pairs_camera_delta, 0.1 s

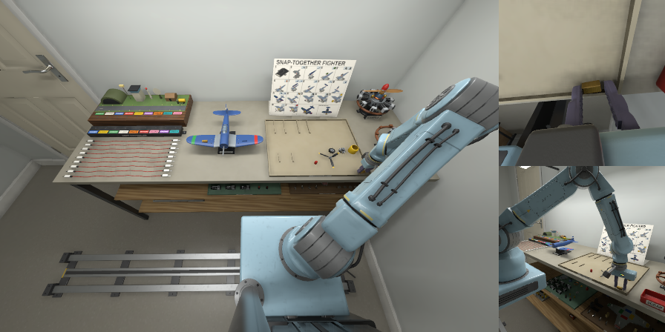R 541 22 806, 0 53 85, 99 -9 6, 31. Base. Camera 722, 0 -53 -85

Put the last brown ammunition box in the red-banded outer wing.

position x=+0 y=+0 z=+0 grip=-31 | base forward=+0 left=+0 turn_left=+0.0
